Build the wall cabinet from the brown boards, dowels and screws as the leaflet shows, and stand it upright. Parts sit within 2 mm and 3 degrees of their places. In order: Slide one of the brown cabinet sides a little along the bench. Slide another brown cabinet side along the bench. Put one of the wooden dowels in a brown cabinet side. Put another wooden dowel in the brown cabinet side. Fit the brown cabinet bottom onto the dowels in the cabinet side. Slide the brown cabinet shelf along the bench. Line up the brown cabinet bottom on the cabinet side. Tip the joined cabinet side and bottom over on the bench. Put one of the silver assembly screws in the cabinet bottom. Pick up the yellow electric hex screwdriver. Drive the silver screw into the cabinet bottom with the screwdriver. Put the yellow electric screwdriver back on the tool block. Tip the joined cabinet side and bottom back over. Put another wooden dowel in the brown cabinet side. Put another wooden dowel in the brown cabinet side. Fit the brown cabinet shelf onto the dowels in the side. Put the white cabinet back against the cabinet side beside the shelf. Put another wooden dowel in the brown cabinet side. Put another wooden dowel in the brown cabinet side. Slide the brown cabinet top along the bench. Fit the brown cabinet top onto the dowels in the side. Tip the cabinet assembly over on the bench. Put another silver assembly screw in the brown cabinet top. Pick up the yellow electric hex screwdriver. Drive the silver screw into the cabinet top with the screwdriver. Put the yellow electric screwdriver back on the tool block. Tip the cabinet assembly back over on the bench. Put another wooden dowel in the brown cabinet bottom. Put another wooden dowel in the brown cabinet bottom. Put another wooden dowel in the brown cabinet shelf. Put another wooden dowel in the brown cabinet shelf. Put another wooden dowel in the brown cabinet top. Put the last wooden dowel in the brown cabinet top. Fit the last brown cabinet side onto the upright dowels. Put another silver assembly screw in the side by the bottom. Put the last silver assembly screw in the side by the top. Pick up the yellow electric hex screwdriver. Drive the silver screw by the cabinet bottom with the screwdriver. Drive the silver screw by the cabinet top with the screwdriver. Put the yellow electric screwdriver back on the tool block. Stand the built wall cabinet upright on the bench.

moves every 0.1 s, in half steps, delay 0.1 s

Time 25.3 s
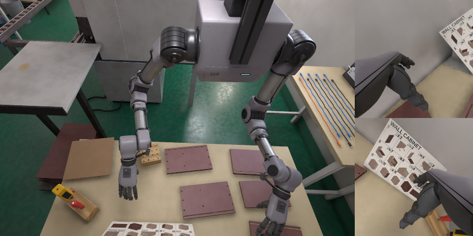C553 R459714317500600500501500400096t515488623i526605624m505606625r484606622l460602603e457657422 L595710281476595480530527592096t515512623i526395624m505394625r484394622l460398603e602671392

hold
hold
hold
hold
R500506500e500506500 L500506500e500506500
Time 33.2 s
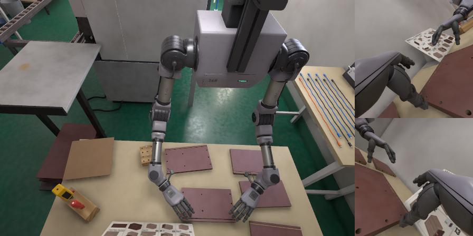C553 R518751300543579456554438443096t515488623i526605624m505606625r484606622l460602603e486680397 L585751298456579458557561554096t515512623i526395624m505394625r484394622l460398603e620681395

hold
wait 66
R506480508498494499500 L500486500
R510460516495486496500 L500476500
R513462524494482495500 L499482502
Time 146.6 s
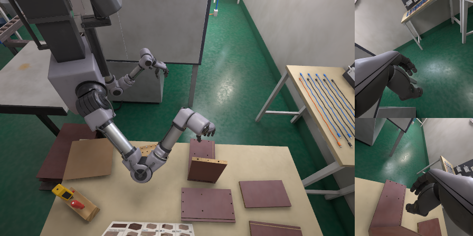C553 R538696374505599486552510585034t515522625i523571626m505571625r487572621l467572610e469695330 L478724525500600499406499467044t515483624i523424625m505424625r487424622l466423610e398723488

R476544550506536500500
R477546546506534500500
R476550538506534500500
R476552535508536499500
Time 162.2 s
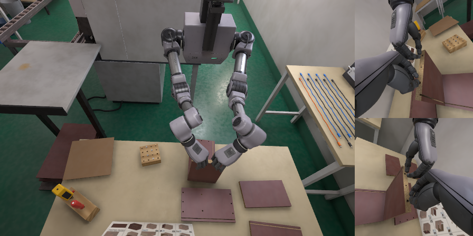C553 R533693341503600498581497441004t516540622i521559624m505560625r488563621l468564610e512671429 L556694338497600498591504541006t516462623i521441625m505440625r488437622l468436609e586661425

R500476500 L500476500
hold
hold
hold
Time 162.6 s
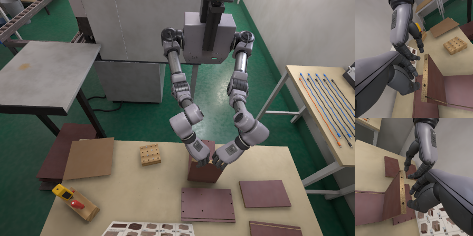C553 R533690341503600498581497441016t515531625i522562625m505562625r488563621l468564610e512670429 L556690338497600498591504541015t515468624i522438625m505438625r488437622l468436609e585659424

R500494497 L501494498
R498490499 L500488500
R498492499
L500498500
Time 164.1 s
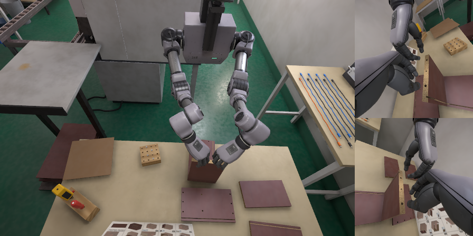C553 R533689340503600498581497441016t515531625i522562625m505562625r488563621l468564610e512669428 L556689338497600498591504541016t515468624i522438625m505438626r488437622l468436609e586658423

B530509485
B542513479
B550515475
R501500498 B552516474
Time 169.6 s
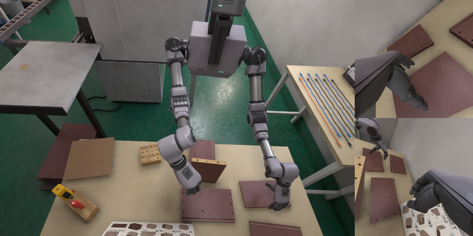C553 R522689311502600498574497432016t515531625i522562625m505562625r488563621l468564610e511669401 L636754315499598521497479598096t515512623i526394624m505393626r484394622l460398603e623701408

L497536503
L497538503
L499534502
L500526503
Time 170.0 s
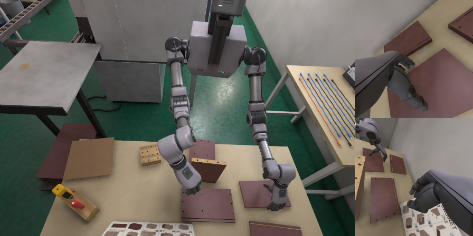C553 R522689311502600498574497432016t515531625i522562625m505562625r488563621l468564610e511669401 L636762315499598521497479598096t515512623i526394624m505393626r484394622l460398603e622701408

L502516504
L499514510
L498508527
L497504547
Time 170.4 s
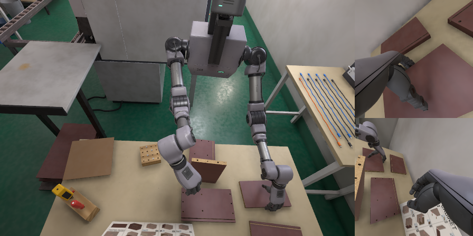C553 R522689311502600498574497432016t515531625i522562625m505562625r488563621l468564610e511669401 L636765317499598520497480598096t515512623i526393624m505393625r484393622l460398603e623703411

L499504570m500501500
L499504582502502501500i500502501
L498504590i500503501m500502500
L498502590503502500500r500502500
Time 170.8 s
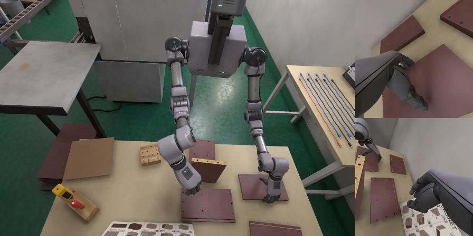C553 R522689311503600498574497432016t515531625i522562625m505562625r488563621l468564610e511669401 L636765331500598520498480598096t515512623i526393624m505392625r484392622l460398603e627714428

L498502587503504500500m500502500
L499502585r500502500
L499502588
L498502587
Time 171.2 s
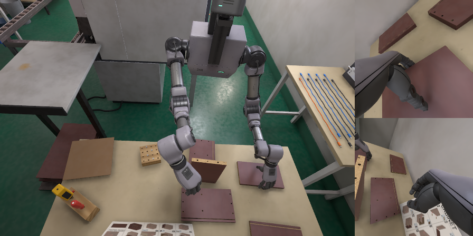C553 R522689311503600498574497432016t515531625i522562625m505562625r488563621l468564610e511669401 L635765349500598520500480598096t515512623i526396625m505394625r484393621l460398603e632720446

L499502585m500499500
L502502585
L500502584i500498499r500502501
L499502582
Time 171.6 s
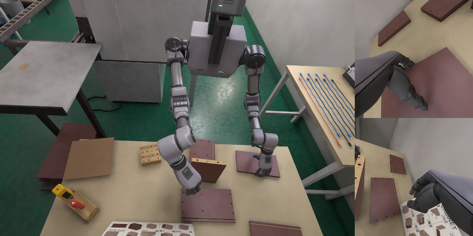C553 R522689311503600498574497432016t515531625i522562625m505562625r488563621l468564610e511669401 L635765367500598520500480598096t515512623i526396625m505393625r484393621l460398603e638721464

L499502585i500498499r500503501
L500502584i500497499
L500502565
L500500544i500496498
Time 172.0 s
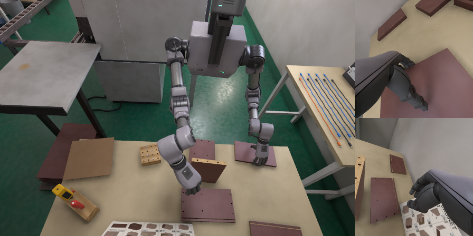C553 R522689311503600498574497432016t515531625i522562625m505562625r488563621l468564610e511669401 L635765385500598520500480598096t515512623i526396625m505393625r484393621l460398603e643718481

L501498524i500498499r500504501
L500494513
L499476504i500498499m500501500
L500460497
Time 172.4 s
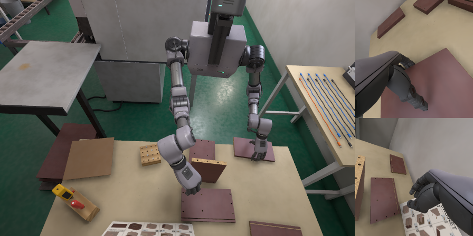C553 R522689311502600498574497432016t515531625i522562625m505562625r488563621l468564610e511669401 L635764390500598521500479598096t515512623i526397625m505393625r484393622l460398603e646716484

L502456494
L501462496r500498500
L498478499
L500492500
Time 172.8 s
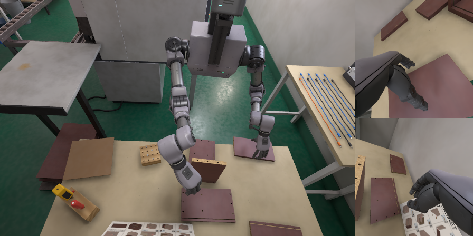C553 R522689311503600498574497432016t515531625i522562625m505562625r488563621l468564610e511669401 L635756389500598521500479598096t515512623i526398626m505394625r484395622l460398603e649715482

hold
L500500500
hold
hold
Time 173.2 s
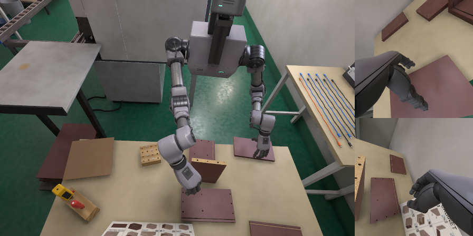C553 R522689311502600498574497432016t515531625i522562625m505562625r488563621l468564610e511669401 L635755389500598521500479598096t515512623i526398626m505394625r484394622l460398603e650715482

hold
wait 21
B499500501
B497505507
B492515519
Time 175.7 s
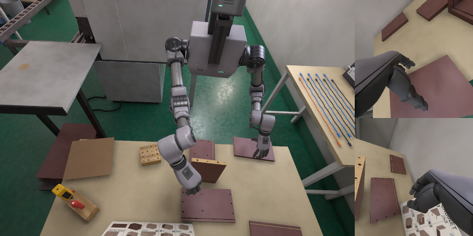C553 R522689311502600498574497433016t515531625i522562625m505562625r488563621l468564610e512669401 L636755389500598521499479598096t515512623i526398626m505394625r484394622l460398603e650715483

B486525534
B480535547
B476542557
B472548565
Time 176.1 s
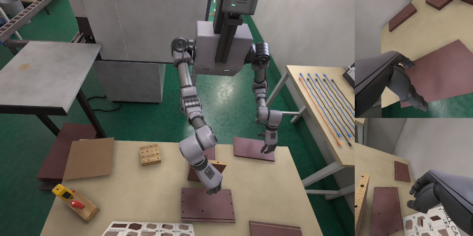C553 R554689314503600498581497441016t515531625i522562625m505562625r488563621l468564610e538669402 L658755404498598521489479597096t515512623i526398626m505394625r484394622l460398603e664715502

B469551571
B467554574
B467554574
B468553573
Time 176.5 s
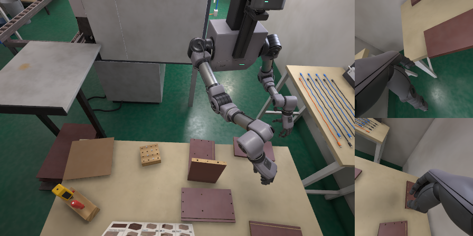C553 R614689328503600499592497460016t515531625i522562625m505562625r488563621l468564610e580668411 L696755438493598520468479592096t515512623i526398625m505394625r484394622l460398603e682715536

B471548567
B476541558
B480535548
B485526536
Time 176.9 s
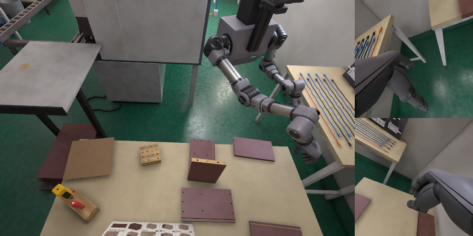C553 R664689352503600499597497478016t515531625i522562625m505562625r488563621l468564610e612668425 L724755476489598518451479585096t515512623i526398625m505394625r484394622l460398603e690715566

B490517522
B496506509
hold
hold
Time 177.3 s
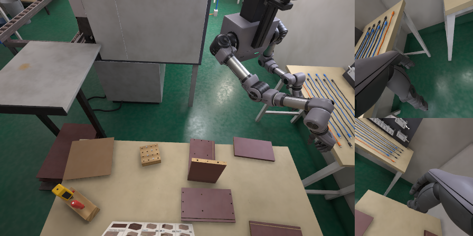C553 R677689361503600500599497484016t515531625i522562625m505562625r488563621l468564610e619669430 L730755488489598518446479582096t515512623i526398625m505394625r484394622l460398603e691715573

Li500497499
hold
hold
hold
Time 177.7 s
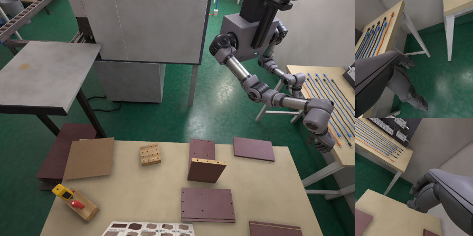C553 R677689360503600500599497483016t515531625i522562625m505562625r488563621l468564610e619669429 L730755487489598518447479582096t515512623i526397625m505394625r484394622l460398603e691715573

hold
Ri500501500
Rt500495501i501508502m500496497r500498500
Rt499481502i502522503m500485483r501487491l501495498
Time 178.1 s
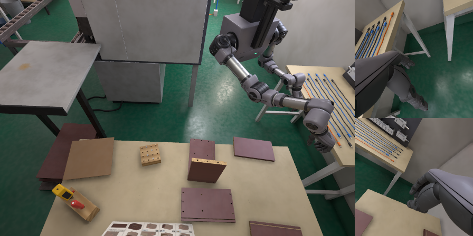C553 R677689360503600500599497483016t515531625i522563625m505562625r488563621l468564610e619669429 L730755487489598518447479582096t515512623i526397625m505394625r484394622l460398603e691715573

Rt499467501i503533501m500480465r501477473l504479485
Rt500464497i503532497m500488458r501481458l505474468
Rt501475496i502520496m500498469r500493461l503482456
Rr500499477l500496468
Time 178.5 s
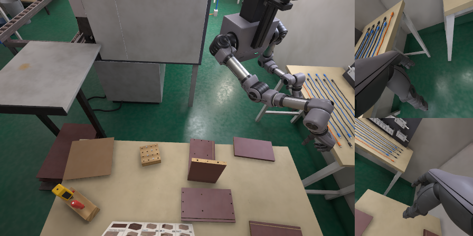C553 R677689360503600500599497483060t515495625i525599626m505542583r489539584l473538584e619669429 L730755487489598518447479582096t515512623i526397625m505394625r484394622l460398603e691715573

Rl500500487
Rr500500494l500501496
hold
R497500500t500506501i500498500
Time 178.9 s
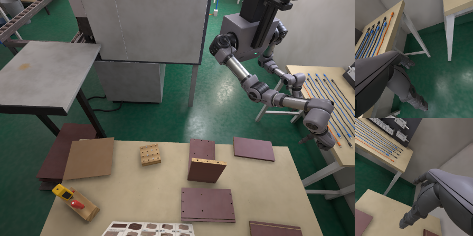C553 R677689360503600500599497483071t515488623i526604625m505544575r489539567l473537561e619669429 L730755487489598518447479582096t515512623i526397625m505394625r484394622l460398603e691715573

R474500497500508500500t500509501i500495500
R447502492500516500500t499511501i499493500
R421506491502522501500t499511500i499491499
R405506488502528501500t500511500i499491500
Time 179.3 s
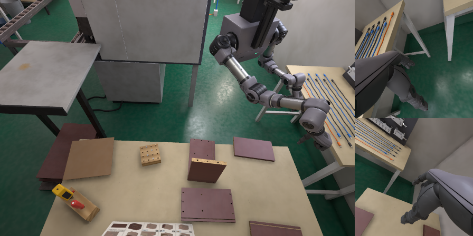C553 R669689359503600499597497476056t515499624i525596626m505544575r489540566l473537560e615676430 L730755487489598518447479582096t515512623i526397625m505394625r484394622l460398603e691715573

R399504486502530501500t500511500i499490500
R397504486502530501500t500510500i499490500
R394504487502532501500t500511500i499490500
R398504488502530501500t500511500i499490500
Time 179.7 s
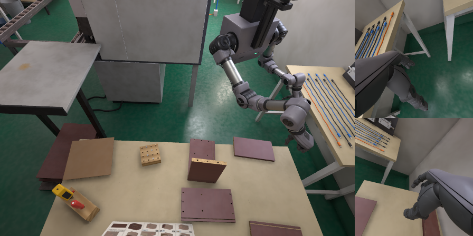C553 R647690357503600499589497454036t515512624i524583626m505544575r489540566l473537560e603687430 L730755487489598518447479582096t515512623i526397625m505394625r484394622l460398603e691715573

R399504486500530500500t500499500i500497500
R399504486500530500500t501510499i499486498m500500498r500500499l500500499
R399504486502530501500t500497500i500499500m500500499r500501500
R397504486502530501500t500501500i500498500r500500501
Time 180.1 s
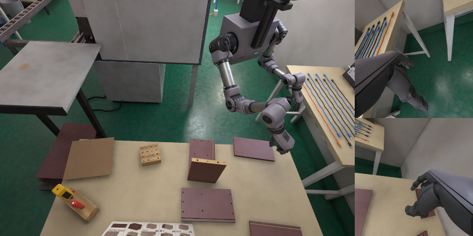C553 R625691354503600499576497435021t515521624i523570625m505544574r489540565l473537559e587694429 L730755487489598518447479582096t515512623i526397625m505394625r484394622l460398603e691715573

R399504486502530501500t500503500i500498500r500500501
R397504486502530501500t502527493i498474492m500500498r500500498l500500499
R399504486502530501500t500501500i500501500m500500501r500500499l500500501
R397506486502530501500i501508502r500500501l500500501
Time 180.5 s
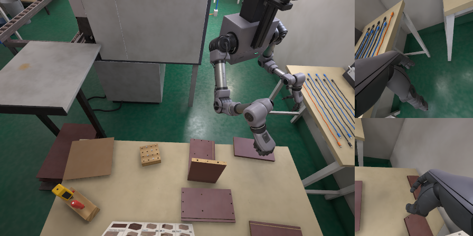C553 R603691351502600499560498420002t516534622i521557622m505544573r489540565l473537559e569697428 L730755487488598518447479582096t515512623i526397625m505394625r484394622l460398603e691715573

R397504486500530500500t499487503r500500501
R395504488499530502500
R398504488502530501500
R399504486502532501500
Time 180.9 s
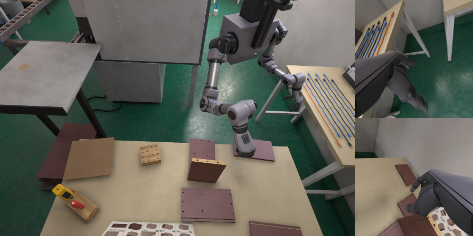C553 R581692349501600499540499408021t515521625i523571626m505544575r489540566l473537560e547695430 L730755487488598518447479582096t515512623i526397625m505394625r484394622l460398603e691715573

R399504486500530500500
R398504488500530500500
R395504488500530500500
R399504486502530501500
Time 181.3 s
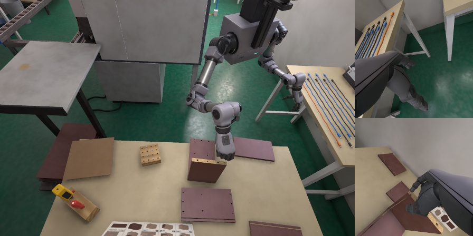C553 R559693346501600500518500402021t515521625i523571626m505544575r489540566l473537560e527689435 L730755487488598518447479582096t515512623i526397625m505394625r484394622l460398603e691715573

R397504486500532503500
R399504486499530502500
R412504489500526500500
R435502493500520500500
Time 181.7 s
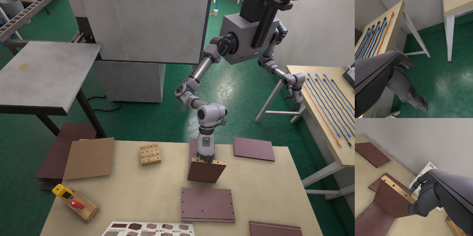C553 R537694343500600500496500400021t515521625i523571626m505544575r489540566l473537560e513680439 L730755487488598518447479582096t515512623i526397625m505394625r484394622l460398603e691715573

R467500496
R488500498
hold
hold
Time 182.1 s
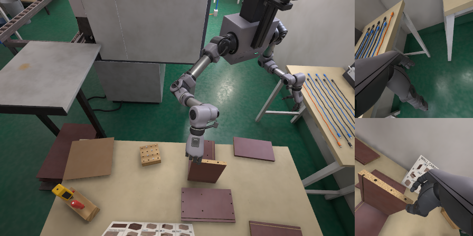C553 R530694343500600500490500401021t515521625i523571626m505544575r489540566l473537560e511677440 L730755487489598518447479582096t515512623i526397625m505394625r484394622l460398603e691715573

hold
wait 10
R500524500500502500500
R500546500
R502556501
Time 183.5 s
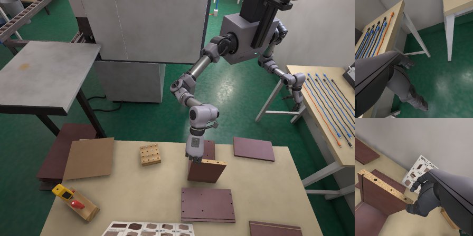C553 R530698343500600500489500401021t515521625i523571626m505544575r489540566l473537560e511680441 L730755487489598518447479582096t515512623i526397625m505394625r484394622l460398603e691715573

R502550501
R501532498
hold
hold
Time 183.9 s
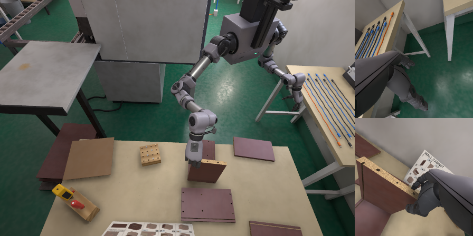C553 R531706343500600500489500401021t515521625i523571626m505544575r489540566l473537560e512683443 L730755487489598518447479582096t515512623i526397625m505394625r484394622l460398603e691715573

Rt500504500i500498500
Rt500507500i499495500
Rt500507500
Rt500506500i499495500
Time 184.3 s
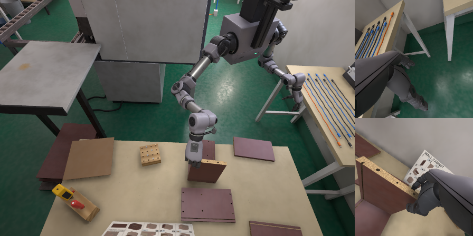C553 R531706343500600500489500401015t515526625i522568626m505544575r489540566l473537560e512683443 L730755487489598518447479582096t515512623i526397625m505394625r484394622l460398603e691715573

Rt500505500i499495500
Rt500505500i499495500
Rt500505500i499494500
Rt500500499i499494500
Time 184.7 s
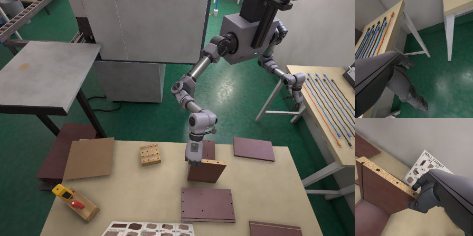C553 R531706343500600500489500401007t515531625i522562626m505544575r489540566l473537560e512683443 L730755487489598518447479582096t515512623i526397625m505394625r484394622l460398603e691715573

Rt501512496i499489496m500500499l500500499
Rt504535484i497468482m500500497r500500497l500500498
Rt508551467i496454464l500500497
Rt510554461i496451458m500500497r500500497
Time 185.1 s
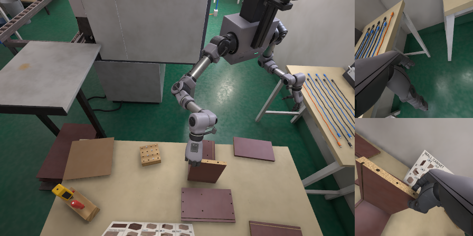C553 R531706343500600500489500401003t514533624i522559625m505544573r489540564l473537558e512683443 L730755487489598518447479582096t515512623i526397625m505394625r484394622l460398603e691715573

Rt511554461i496451457m500500497r500500497l500500498
Rt511550464i496448456m500500497l500500498
Rt510543469i495443454m500500497r500500497l500500498
Ri495441454m500500497r500501497l500500498
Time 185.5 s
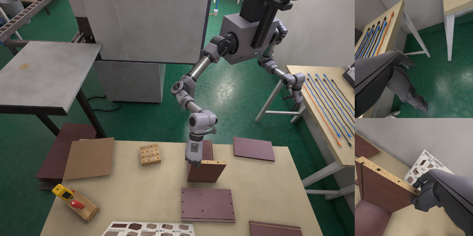C553 R531706343500600500488500401000t513543621i522568625m505544569r489540561l473538555e512683443 L730755487489598518447479582096t515512623i526397625m505394625r484394622l460398603e691715573

hold
Rt511540470i495440455m500500497r500501498l500501498
hold
Ri495440455m500500497r500501498l500501498
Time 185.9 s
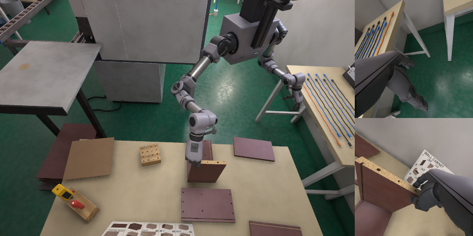C553 R531706343500600500488500401000t513543621i522569624m505544565r488541558l473538553e512683443 L730755487489598518447479582096t515512623i526397625m505394625r484394622l460398603e691715573

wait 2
Rm500501499r500501499l500501499
hold
R498492499
R497490497
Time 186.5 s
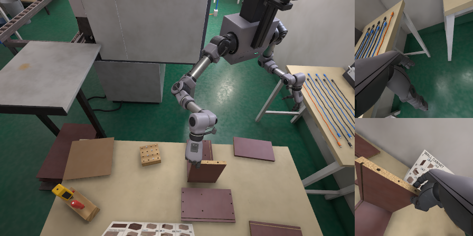C553 R531706343500600500488500401000t513543621i522568624m505545562r488543555l472540551e512683443 L730755487489598518447479582096t515512623i526397625m505394625r484394622l460398603e691715573

R497490497
hold
hold
hold
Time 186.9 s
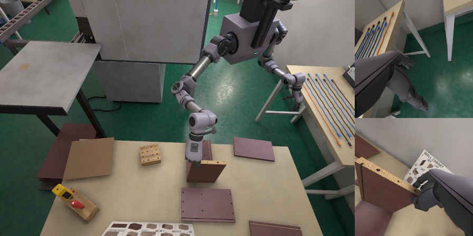C553 R530706343500600500488500401000t513543621i522568624m505545562r488543555l472540551e512683443 L730755487489598518447479582096t515512623i526397625m505394625r484394622l460398603e691715573

hold
R507490498
R515486497t512540471i496440454l500501500
R527480496
R538472495
R555466494
